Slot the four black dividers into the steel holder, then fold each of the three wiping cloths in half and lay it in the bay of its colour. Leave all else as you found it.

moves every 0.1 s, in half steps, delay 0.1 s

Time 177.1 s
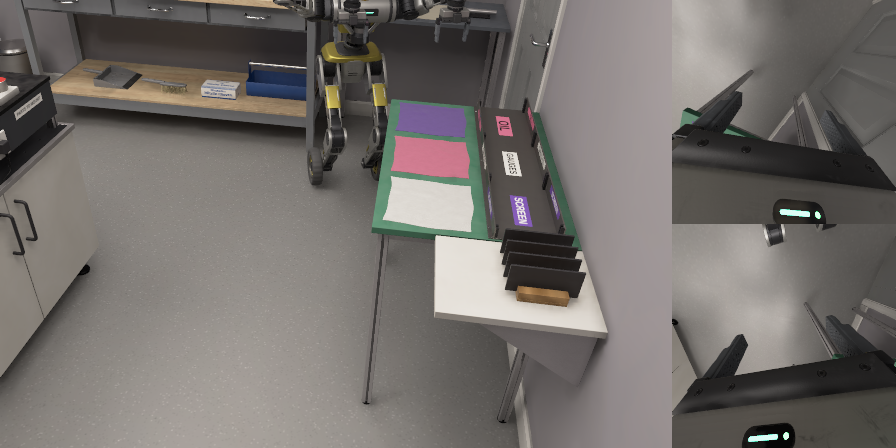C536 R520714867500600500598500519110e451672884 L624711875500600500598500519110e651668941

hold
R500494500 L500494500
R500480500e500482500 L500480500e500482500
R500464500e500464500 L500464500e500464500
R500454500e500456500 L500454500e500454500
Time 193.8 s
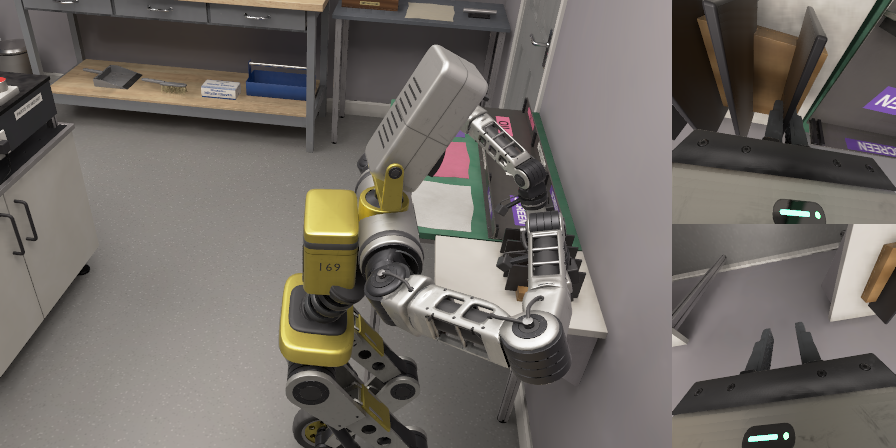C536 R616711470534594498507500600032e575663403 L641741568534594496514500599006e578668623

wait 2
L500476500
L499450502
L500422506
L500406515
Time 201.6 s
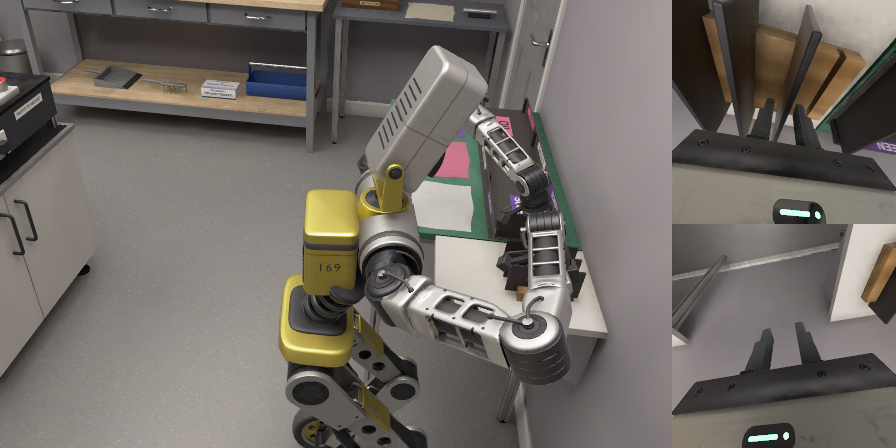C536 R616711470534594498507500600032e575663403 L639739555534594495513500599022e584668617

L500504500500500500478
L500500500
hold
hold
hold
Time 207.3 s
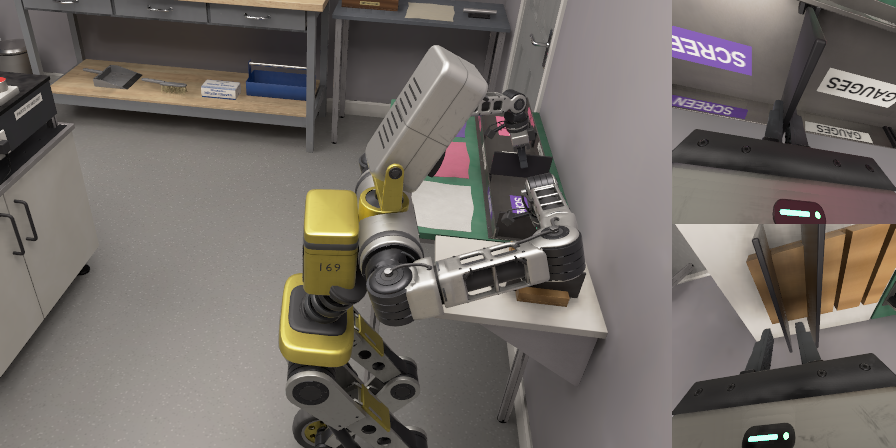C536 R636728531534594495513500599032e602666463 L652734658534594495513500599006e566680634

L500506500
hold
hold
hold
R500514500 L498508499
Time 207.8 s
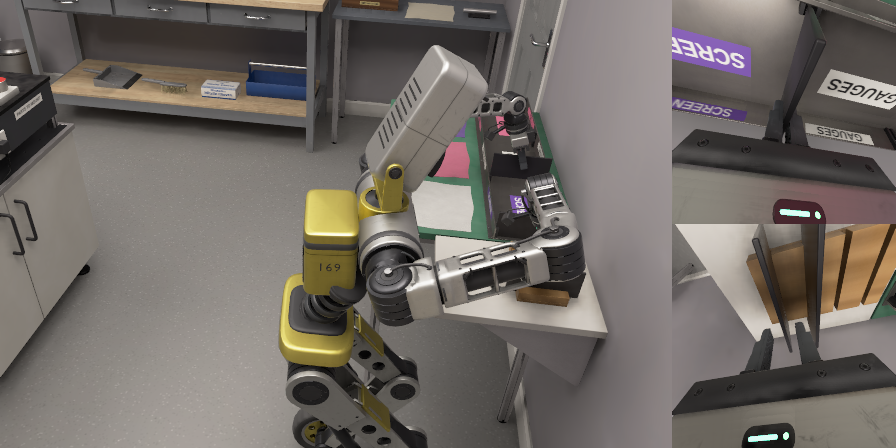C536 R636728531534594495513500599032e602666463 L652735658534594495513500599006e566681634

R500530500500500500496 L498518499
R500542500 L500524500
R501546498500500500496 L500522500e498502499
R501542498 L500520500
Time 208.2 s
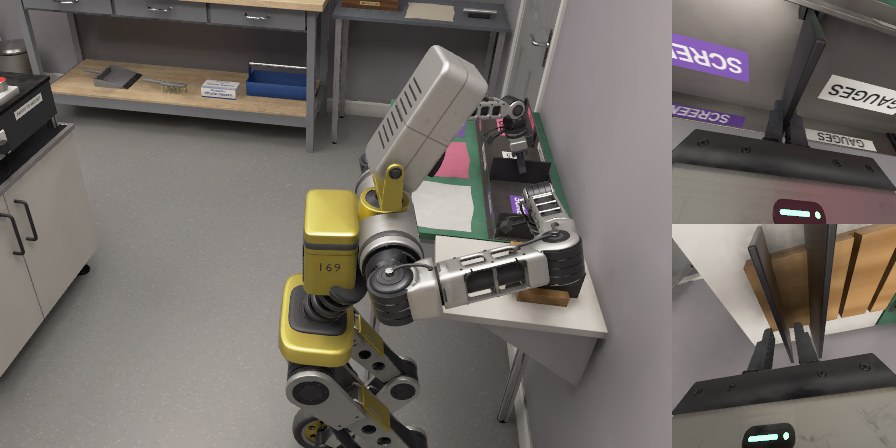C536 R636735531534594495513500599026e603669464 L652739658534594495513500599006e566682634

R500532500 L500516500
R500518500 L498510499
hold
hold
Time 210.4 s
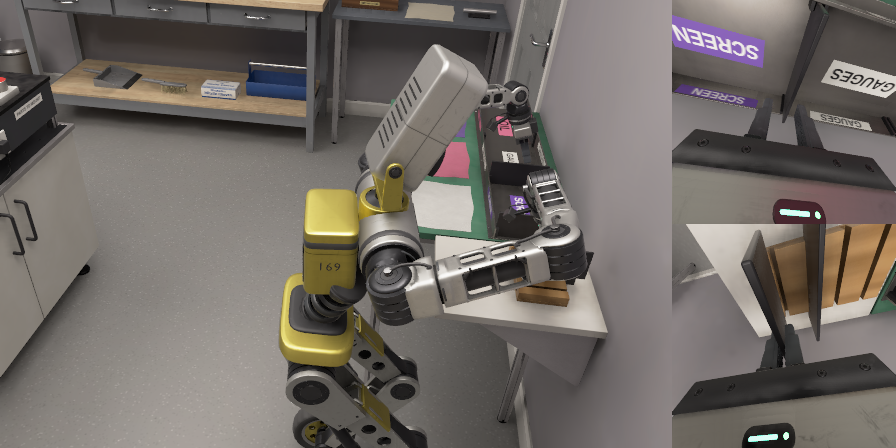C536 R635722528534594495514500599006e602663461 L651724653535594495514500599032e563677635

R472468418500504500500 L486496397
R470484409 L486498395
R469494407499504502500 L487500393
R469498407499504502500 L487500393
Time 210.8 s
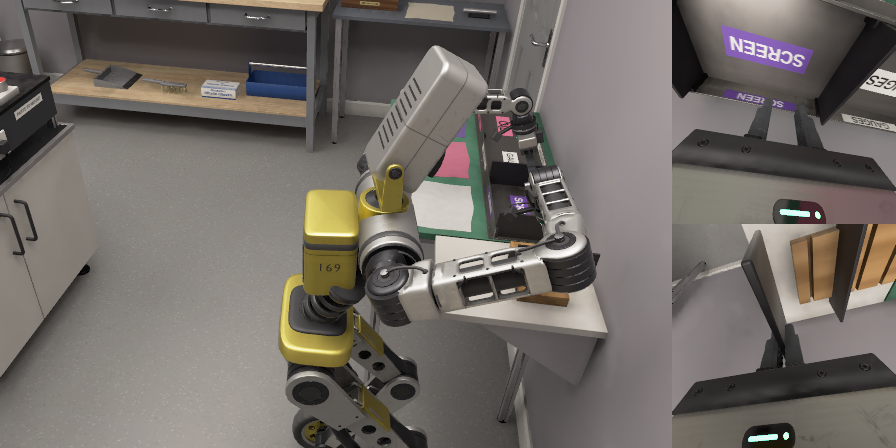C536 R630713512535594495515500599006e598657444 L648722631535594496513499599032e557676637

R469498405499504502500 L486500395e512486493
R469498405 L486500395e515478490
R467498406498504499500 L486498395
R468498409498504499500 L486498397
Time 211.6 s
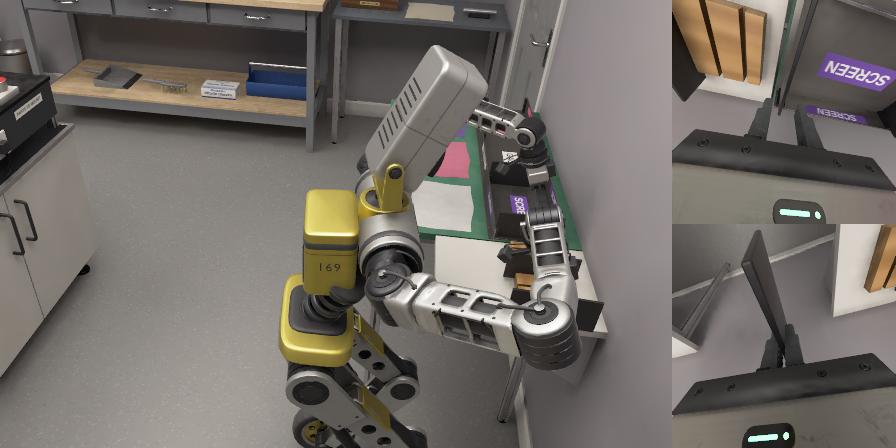C536 R617712473533594494520500598006e579661407 L643722584535594496513500599032e567669631

R498500493 L486500397e548468453
L486498395e552470443
L486500397e551474441
L486508403e547480440
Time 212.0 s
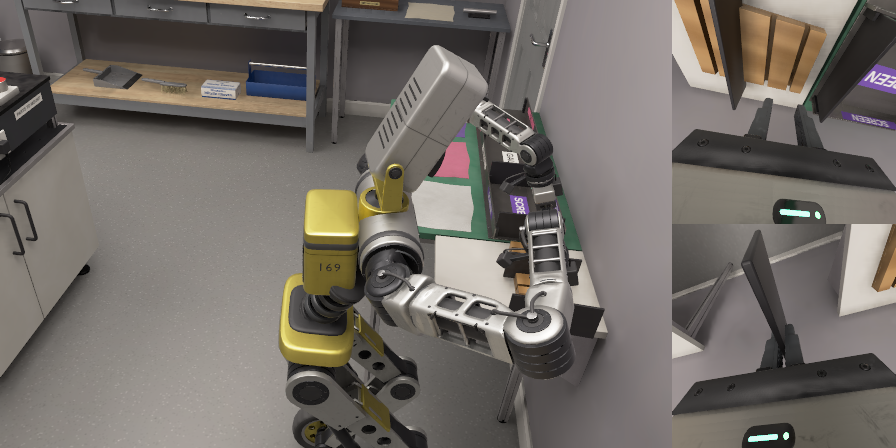C536 R616712470533594493520500598006e577662405 L640722562535594496513500599032e578663621

L489516416
L493526447
L496532474
L498522491
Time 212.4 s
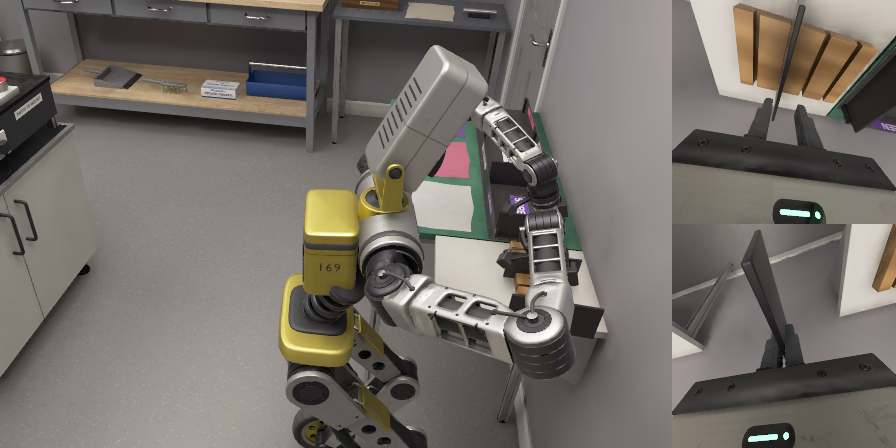C536 R616712470533594493520500598006e577662405 L638725544534594496513500599032e587660610

hold
L500500500
L500500500
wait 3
L500514500
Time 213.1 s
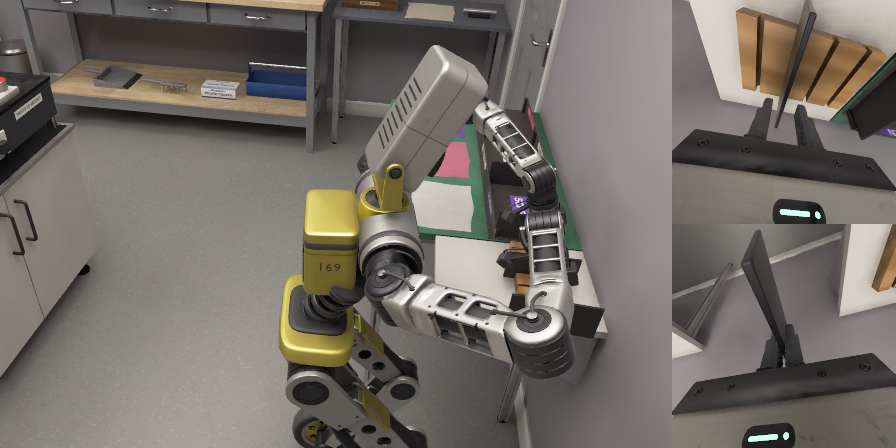C536 R616712470533594493520500598006e577662405 L638728543534594495514500599032e588661609

L500530500499500502496
L498542501
L498544501500500500500
L498540499
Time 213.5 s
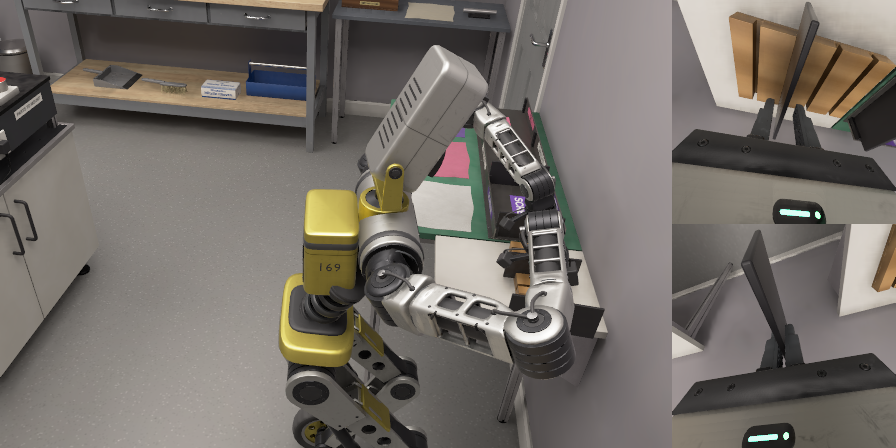C536 R616712470533594493520500598006e577662405 L637735543534594495513500599028e589664609

L500532500500500500494e508510492
L500518500e503500495
L500506500500500500478
hold
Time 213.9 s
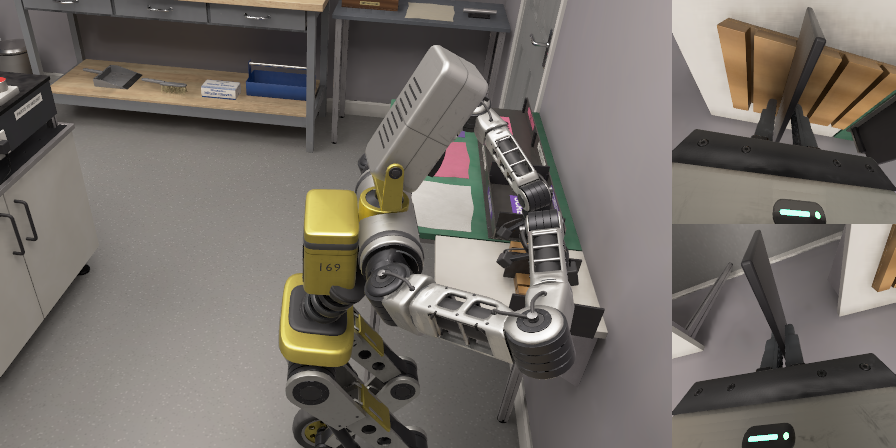C536 R616712470533594493520500598006e577662405 L637741543534594495514500599008e591666608

hold
hold
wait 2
L500482500
L500460500
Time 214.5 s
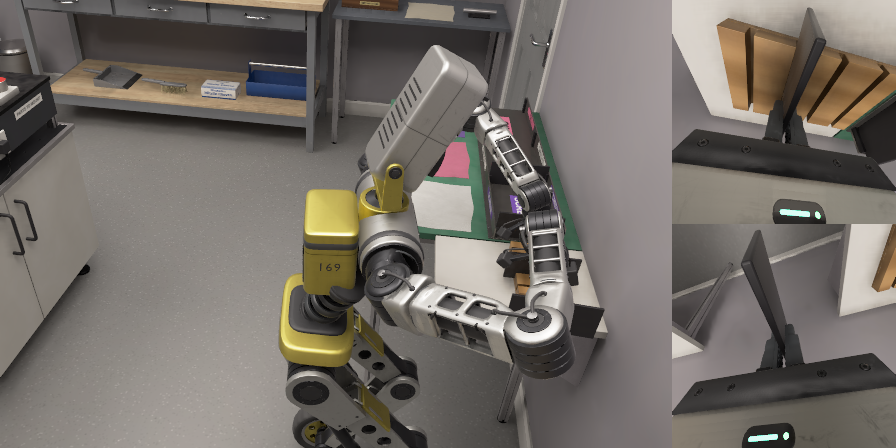C536 R616712470533594493520500598006e577662405 L637740543533594495514500599006e591666608

L500436500
L500420500500504500500
L500414500500508500500
L500418500500510500500e481468503
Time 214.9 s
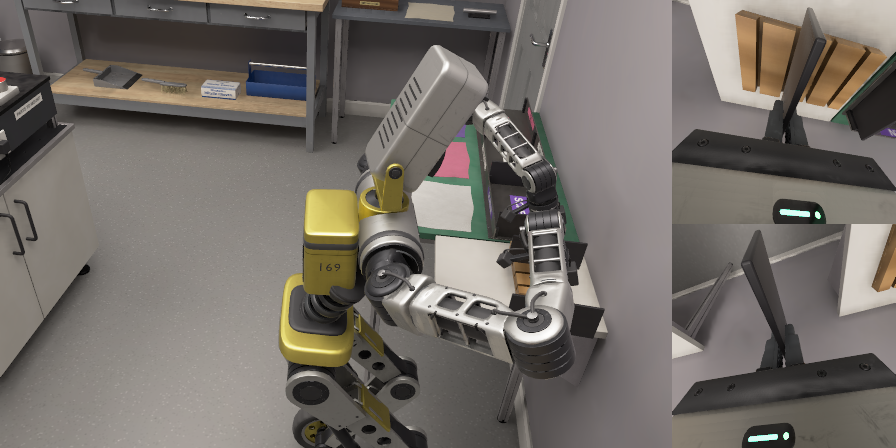C536 R616712470533594493520500598006e577662405 L637726543534594495516500599006e588662609

L501434498500508500500
L501454498
L500478500500502500500
hold
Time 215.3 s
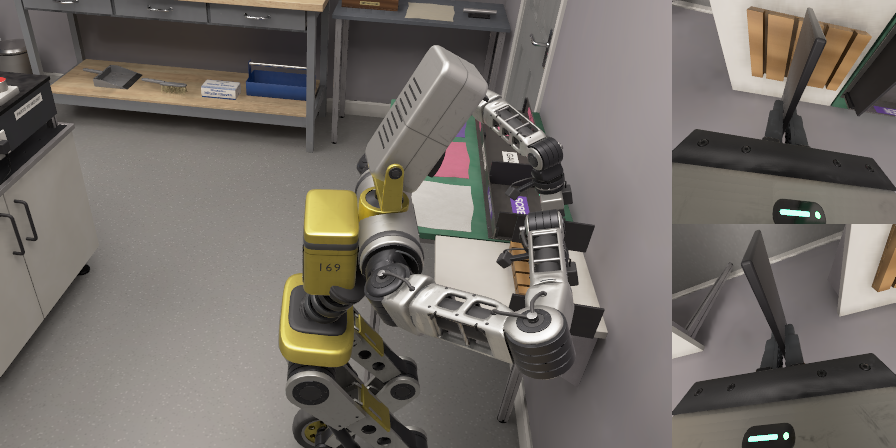C536 R616712470533594493520500598006e577662405 L637713543533594493520500598006e585656610

L500500500
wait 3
B499500499
B496500495
B492500489
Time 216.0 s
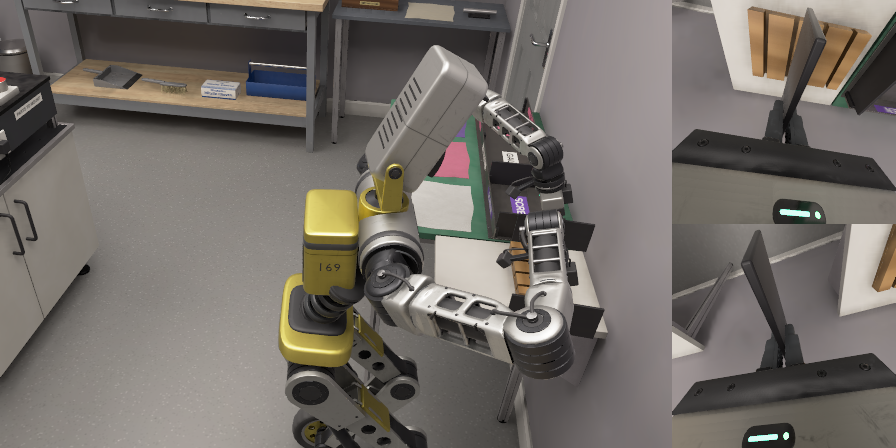C536 R616712470533594493521500598006e577662405 L637713542533594493521500598006e584656610

B488500483
B484500477
R499498498 B479501471
B475501466
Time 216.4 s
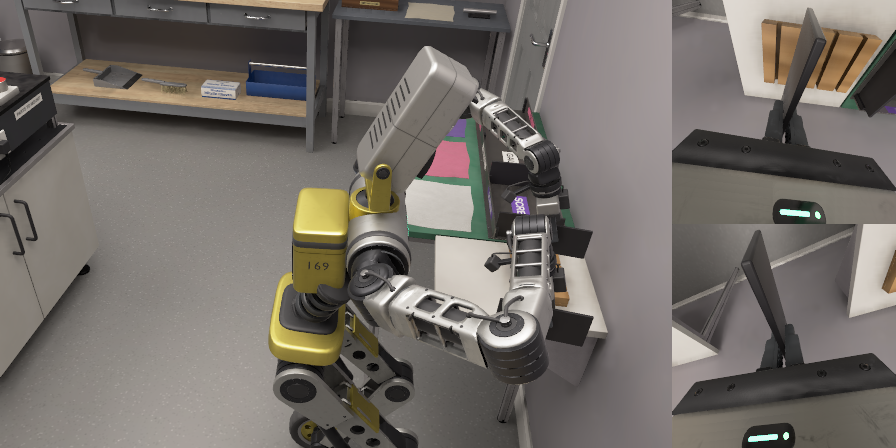C536 R608712464533594491526500597006e567662402 L633713535533594491526500596006e584656606

R498498499 L498498499 B472501461
R500500500500502500500 B469501456
B465502451
L498498499 B462502446
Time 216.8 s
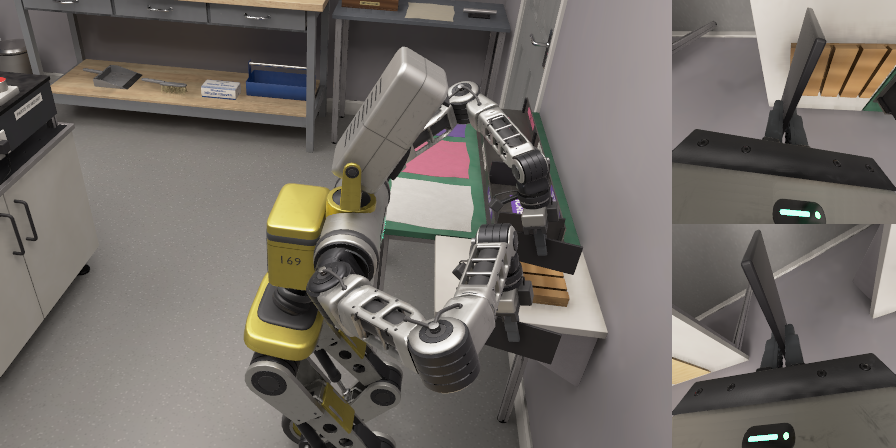C536 R588712454531594487539500592006e541662398 L622713522531594487538500592006e583656599

B459502442
R498498499 L501498498 B456502438
B453503434
B451503430
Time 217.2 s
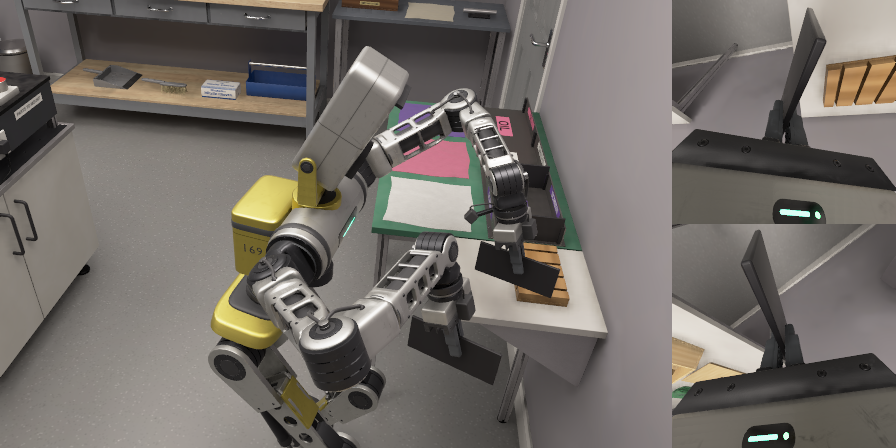C536 R557712444528594481555500584006e503662397 L603713504528594481554500584006e579656587

B448504427
B446504424
B444504422
B443504420
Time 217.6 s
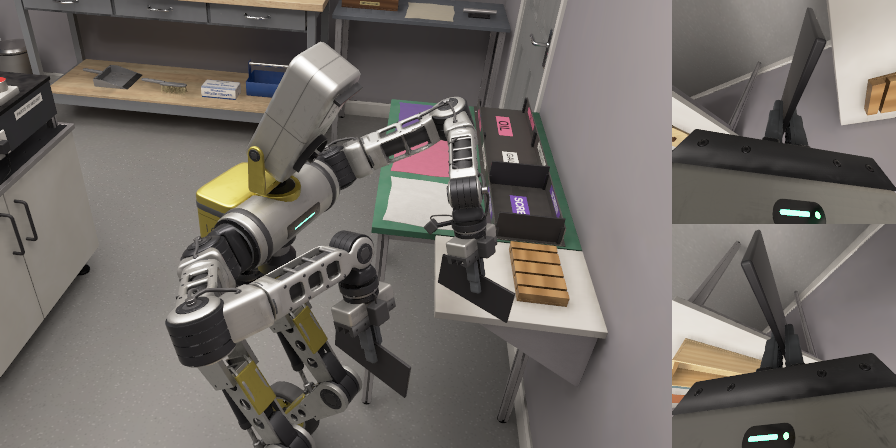C536 R518712440523594476572500569006e455662406 L576713488523594476572500569006e571656575

B442504418
L498500501498502499500 B441505417
B441505416
B440505415
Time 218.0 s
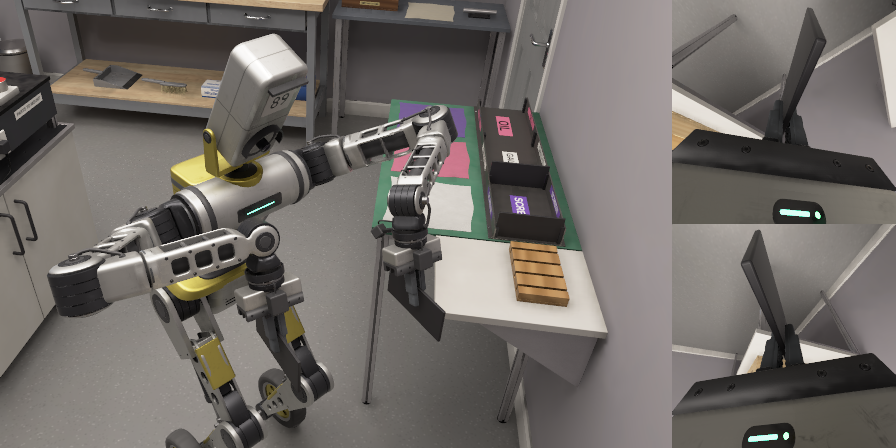C536 R474712446517594471587500549006e405662428 L542713478516594470587500549006e560656563

R500500500 B440505415
L500498500 B440505415
B441504416
B442504417
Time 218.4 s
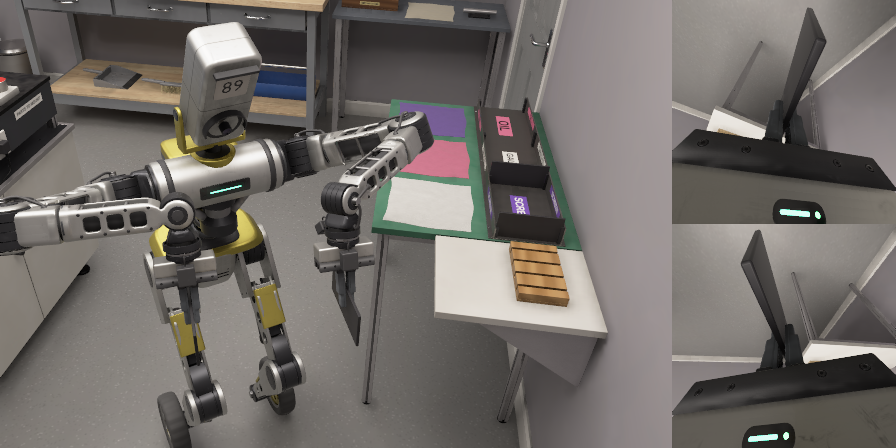C536 R432712463508594467597500525006e361662464 L506713476508594467597500524006e545656554

B443504419
B443504421
B445504423
B447504425
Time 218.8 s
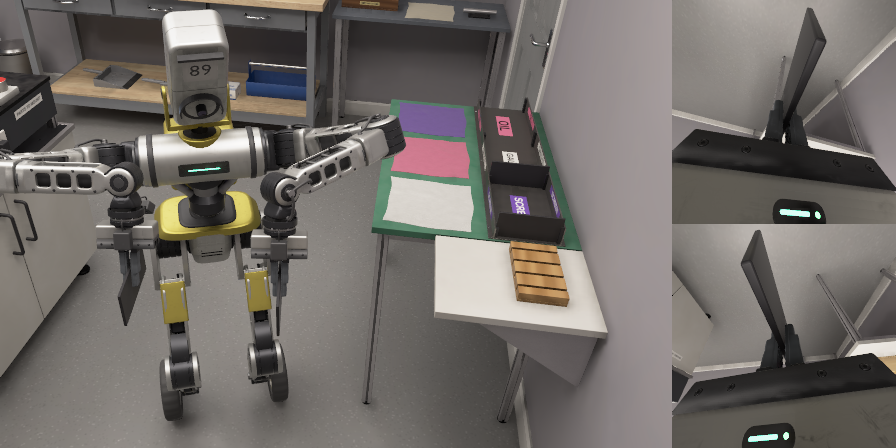C536 R397712489500594466600500500006e328662508 L473713483500594466600500500006e529656550

B450504428
L502500501 B452503432
B454502436
B457502439
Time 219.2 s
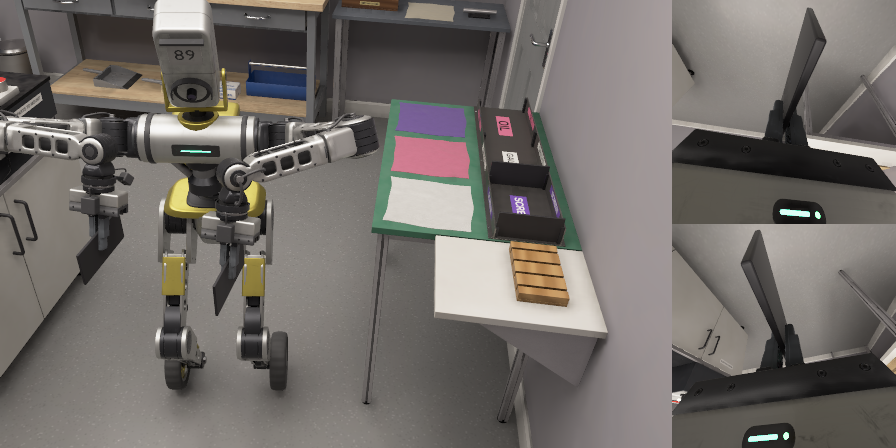C536 R373712518493594467598500479006e310662552 L446713496492594466598500478006e515656549

B460502443
B463502448
B467502453
B470501458
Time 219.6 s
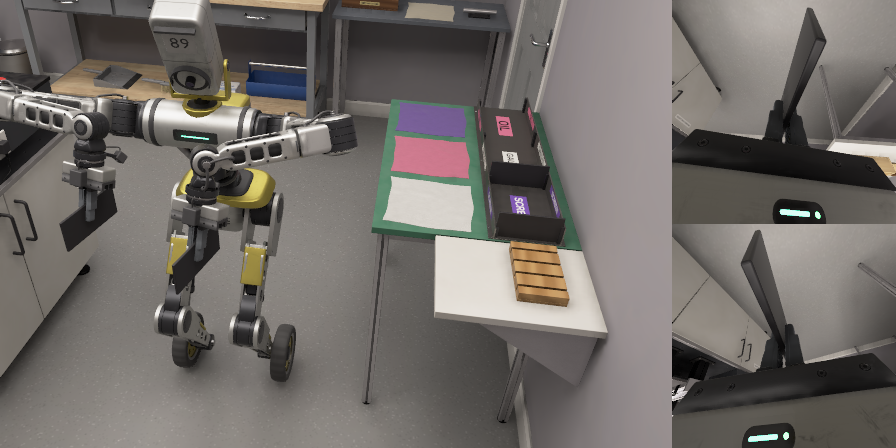C536 R359712544487594469593500462006e302662590 L427713510487594468593500462006e504656550

R502500499 L502500499 B474501463
B478500469
B482500474
B485500480
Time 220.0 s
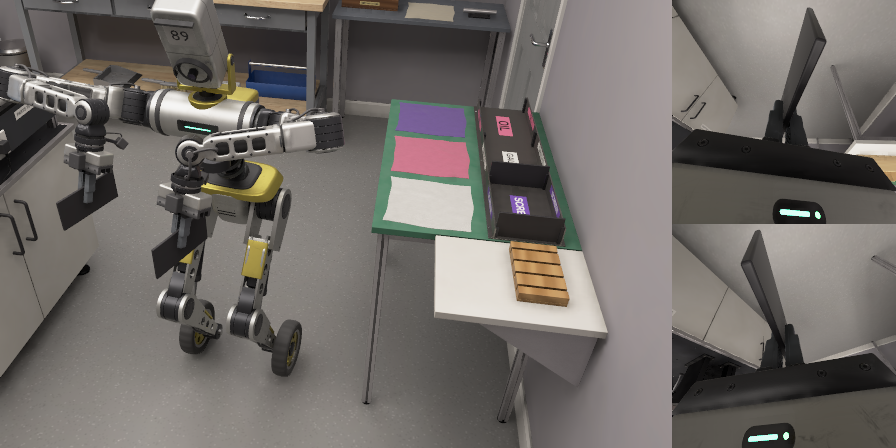C536 R352712561484594470588500453006e301662615 L416713521483594470588500452006e497656553

L500500500501498498500 B489500485
R502498499 L502500501 B494500491
R501500498 L502500499500500500500 B497500498
B495500506
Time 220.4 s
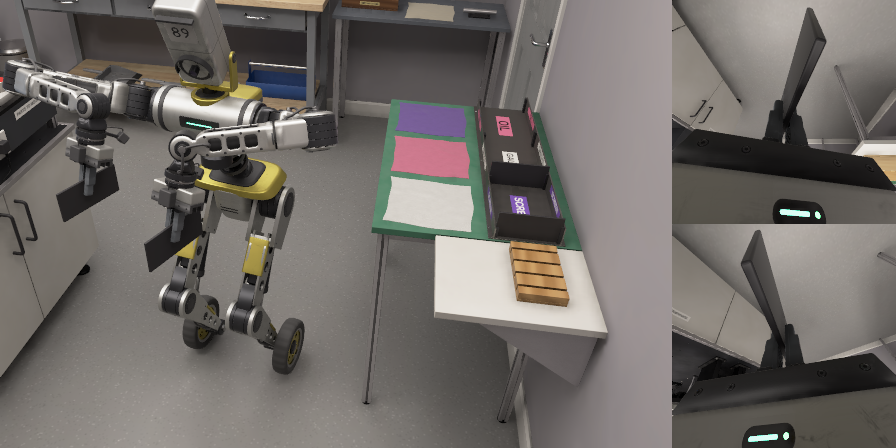C536 R350712568483594471586500449006e301662625 L413713525483594470586500450006e493656554

L500498500 B489500515
B480500524
R502498501 L501498502 B472499533
B464499542
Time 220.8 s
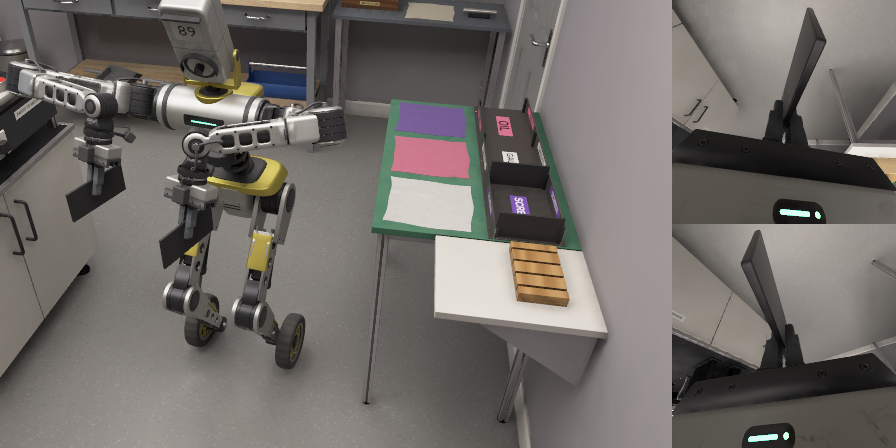C536 R357712570484594470589500454006e303662624 L421713530484594470589500454006e499656561

R502498501498498499500 B458498551
L504498501 B452497558
B447497565
B442497570
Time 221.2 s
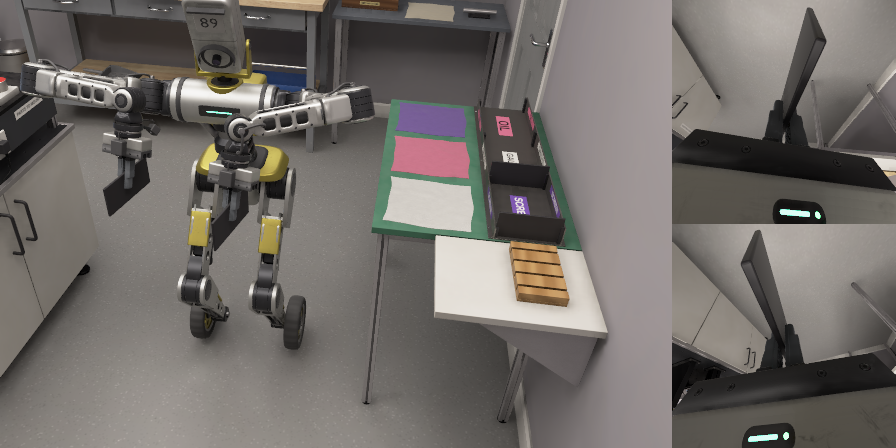C536 R375712579490594467595500470006e312662624 L445713550489594468595500469006e515656591

B439496574
B437495577
B435495579
B434495580
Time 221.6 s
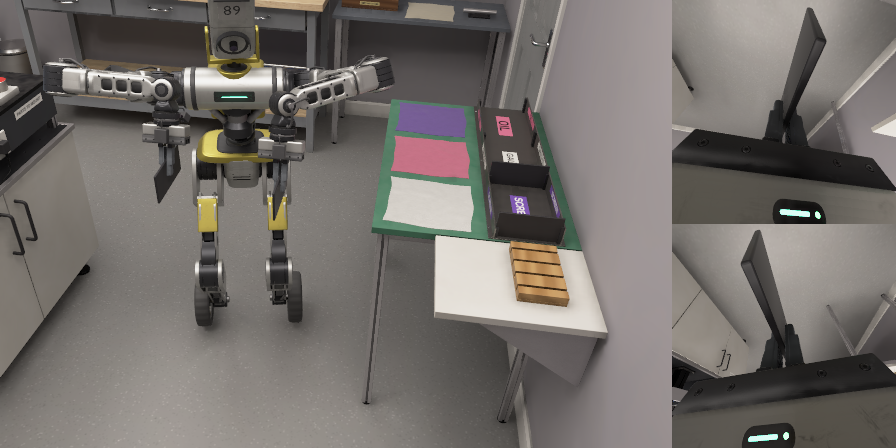C536 R397712596498594466600500492006e326662626 L472713585497594466600500492006e531656639

B435495580
B436495578
B439496575
B442496571
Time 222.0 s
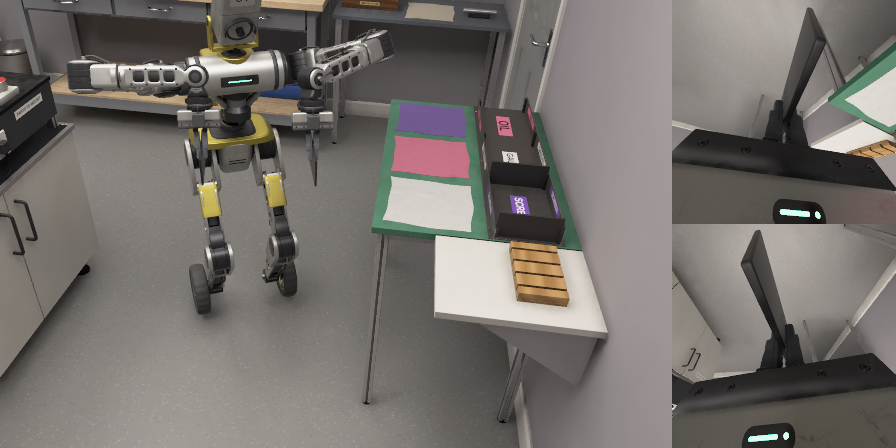C536 R416712620506594466599500516006e339662632 L491713627505594466599500516006e535656694

B446497566
B451497560
B457498553
L499500498 B463498545
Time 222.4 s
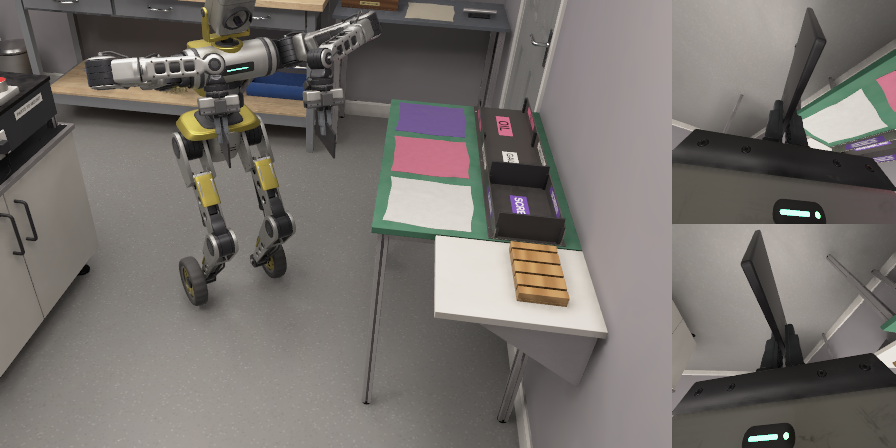C536 R426712642512594468594500535006e349662639 L499713663512594468594500535006e528656740

B470499536
B478500527
B486500517
R499500498 L499500498 B494500508
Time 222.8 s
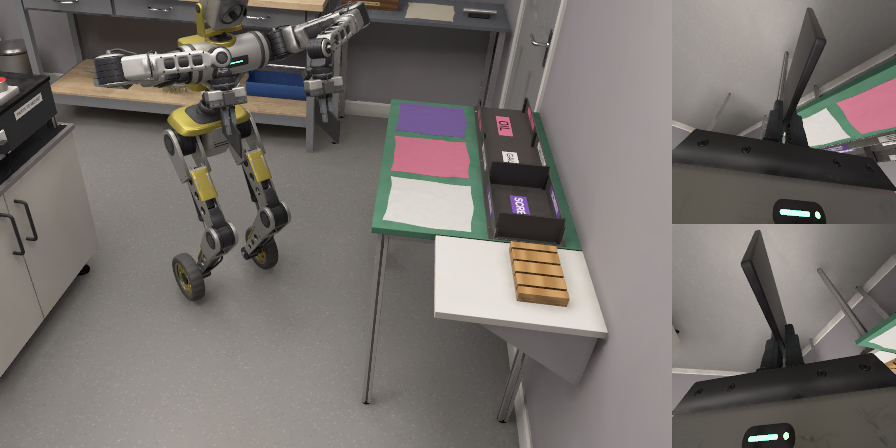C536 R430712654516594469589500545006e354662644 L500713683515594469590500544006e520656764

L499500498
hold
hold
hold
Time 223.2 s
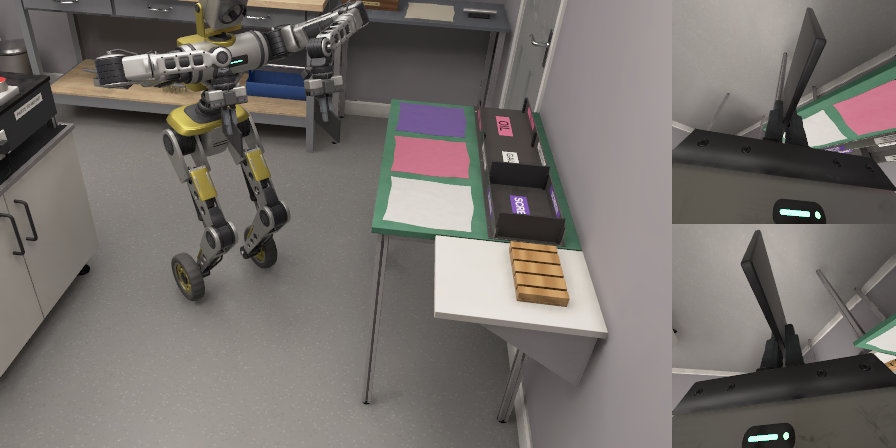C536 R430712654516594470589500545006e354662644 L500713683515594469589500545006e519656767

hold
B501500501
B506500507
B514500517
B523501527
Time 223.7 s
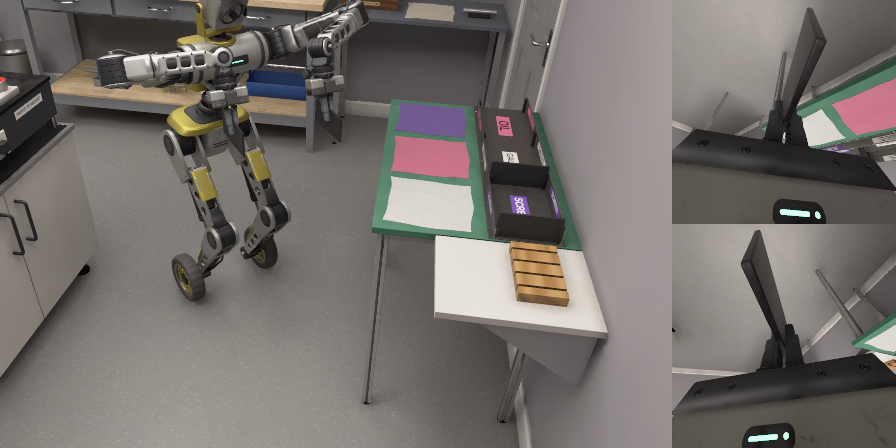C536 R432712654517594470588499547006e355662643 L501713684516594469589500546006e519656767

B531501536
L502500501 B538501545
R502500501 B545502553
B551503560
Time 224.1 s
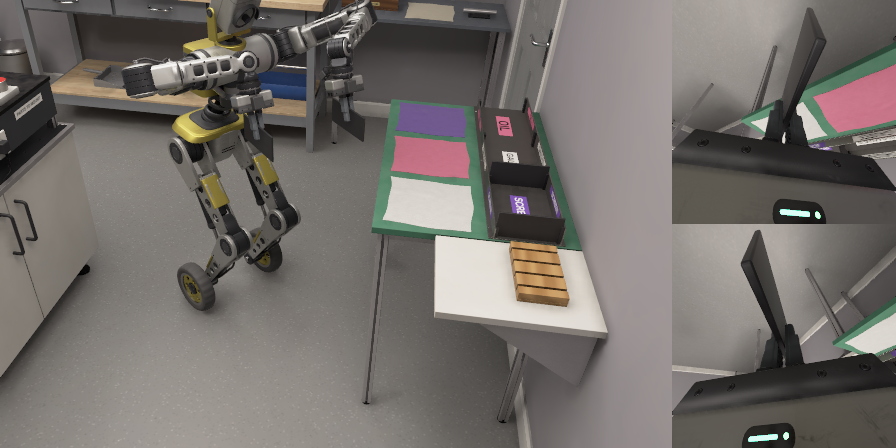C536 R454712647520594472582499557006e376662629 L519713685519594472582500557006e526656770

R504500501 L502502501 B556503566
B559504571
L501500502 B563505574
B566505577
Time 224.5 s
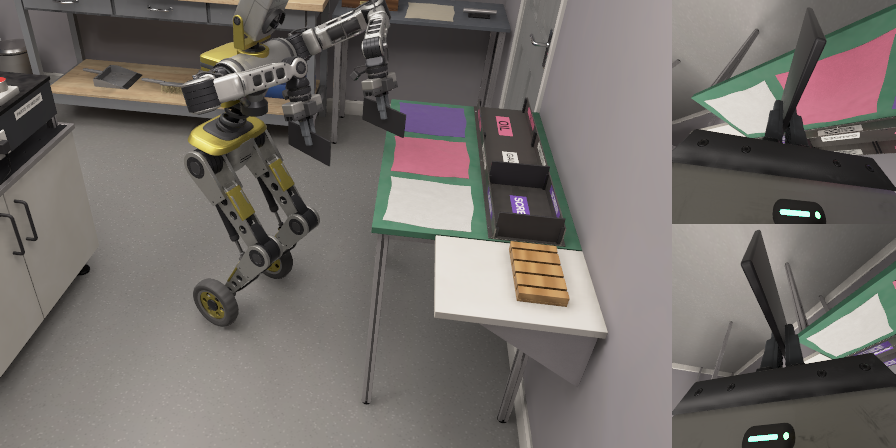C536 R493712642525594477569499573006e419662609 L549713693525594476569500572006e538656777

B567505579
B567505580
B566505579
B564505577
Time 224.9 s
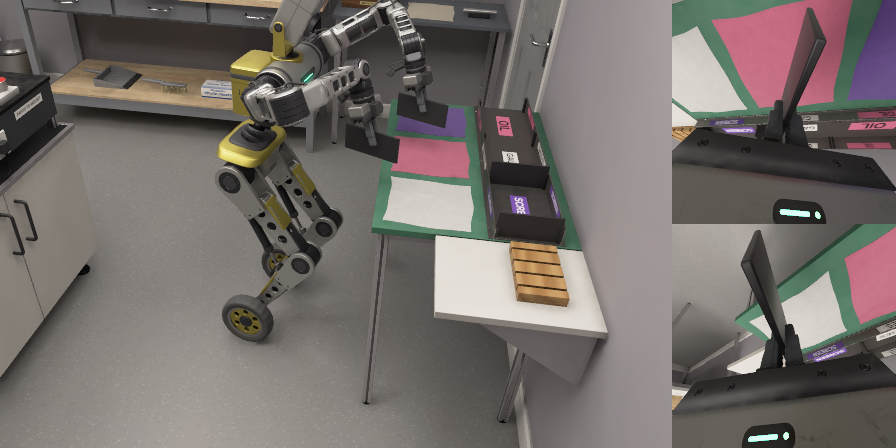C536 R540712647530594483549500587006e475662597 L582713710530594483550500587006e550657789

B561504573
B557503568
L498498499 B553503563
B547503556
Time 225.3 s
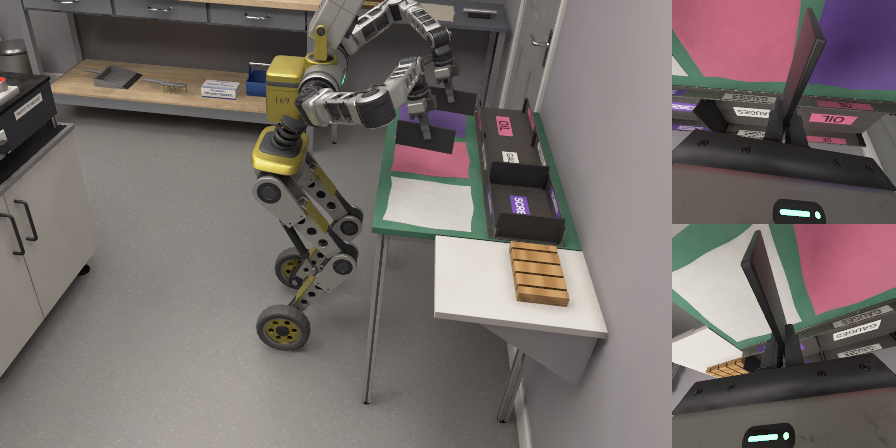C536 R579712661533594490529500596006e528662598 L606713732533594490530500595006e559657802

B541502548
L498498499 B534501540
L499498498 B526501531
B518500522
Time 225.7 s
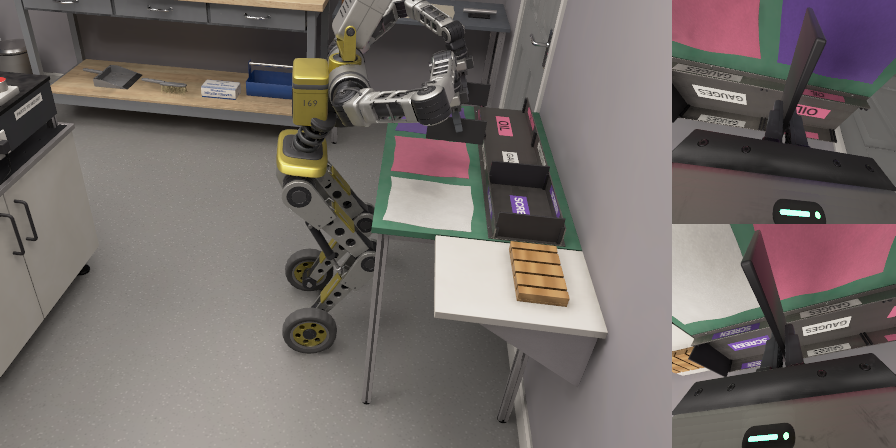C536 R603712674534594495516500599006e564662606 L620713748534594494516500599006e563657812

R496498499 B510500512
R497498497 L499498498
R499498498
hold
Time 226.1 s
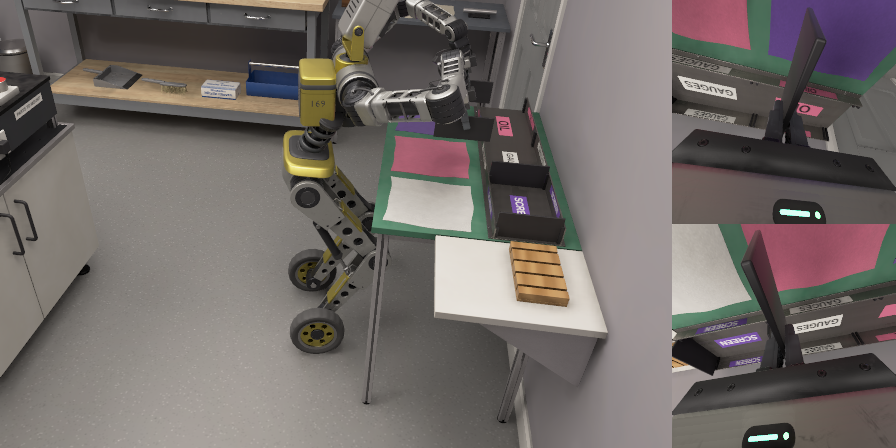C536 R607712677534594496512500599006e573662609 L622713752534594495513500599006e564656815

hold
hold
R516500517 L515500514
R534502534 L531500531
R556504554 L551504551
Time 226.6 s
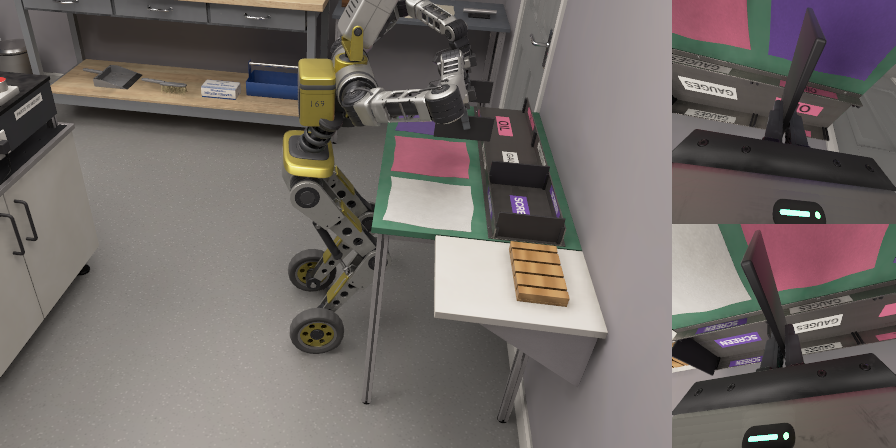C536 R608712678534594496513499599006e574662610 L623713752534594496513500599006e564657815

R569504566 L564504563
R576504572 L571504568
R578504572 L571504568e506514502
R578504574 L571502568
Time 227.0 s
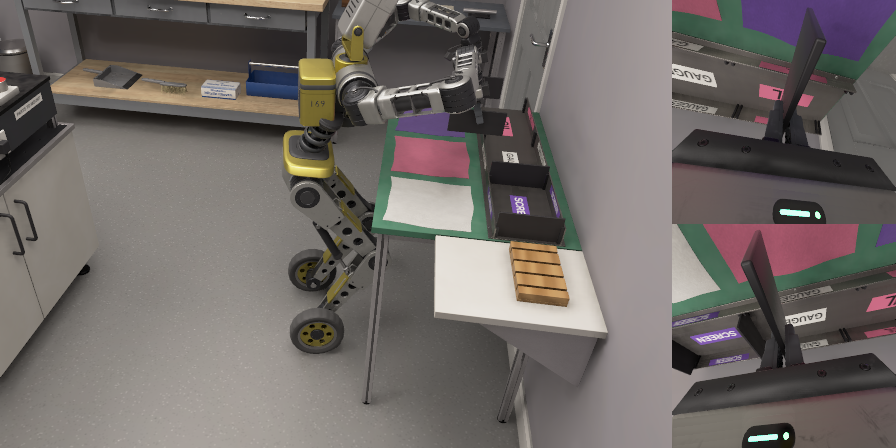C536 R622713692533594496513500599006e584661625 L636714765533594495513500599006e565662817

R578506574501500498500 L573502569
R578506574 L572504571
R578504574 L572504571
R578504574501500498500 L571502568
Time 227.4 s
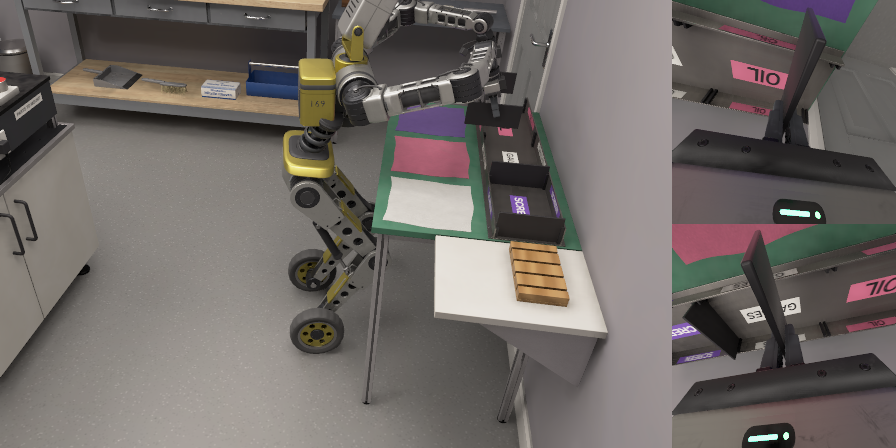C536 R639714708533594496513500599006e592663645 L652715781533594495513500599006e568666815

R578504572 L569504566
R570510564 L560512555
R557518552 L547520541
R536526534 L528526526
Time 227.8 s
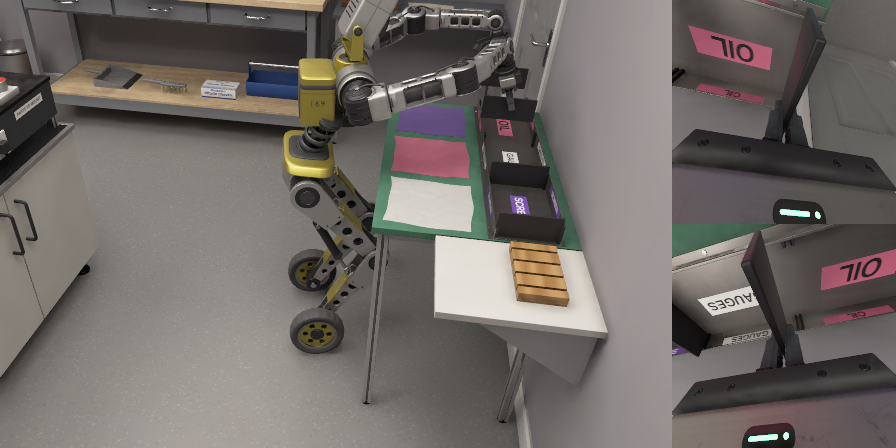C536 R655716724533594496513500599006e594668668 L666717795533594495513501599006e576671807

R518530517 L515530512
R509532506 L507530504
R504532501500502500500 L502528501500502500500
R500520500 L500518500
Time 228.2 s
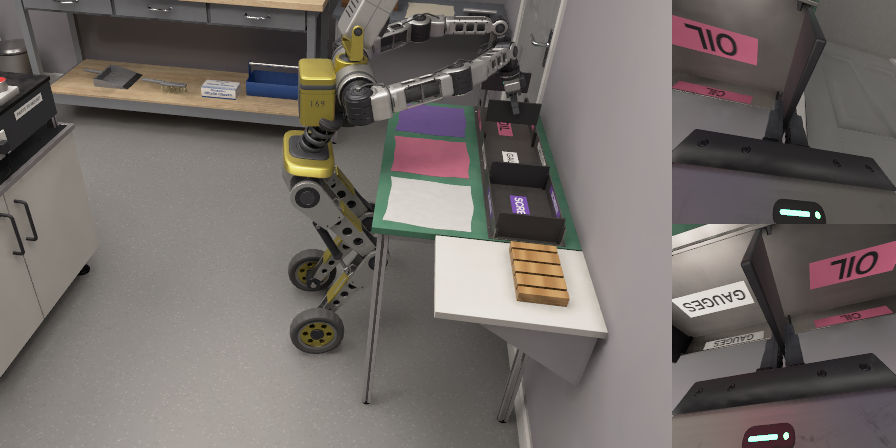C536 R660723729534594496513500599006e594674678 L670723799534594495513500599006e580676803

L500504500500500500500
L499498498
hold
hold
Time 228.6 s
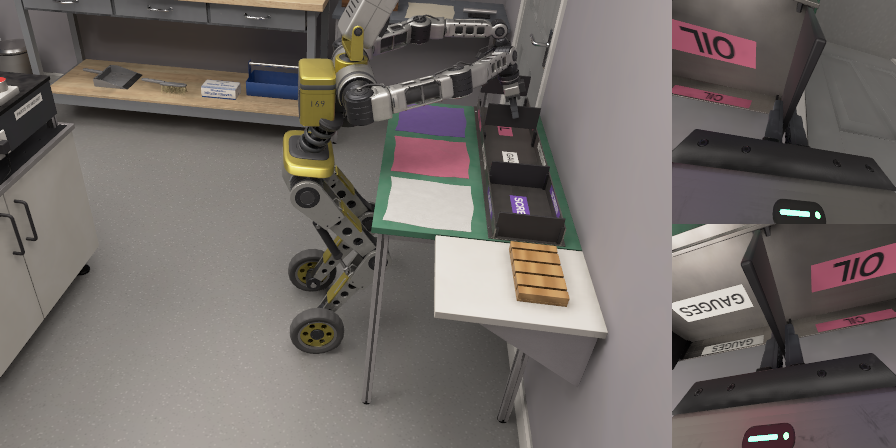C536 R661725729534594495514500599006e594675678 L670725799534594495514500599006e580677803

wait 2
L500498500
hold
R502502501 L501502498
R504506499 L502508499
R502510499499500498500 L502512499e499500498
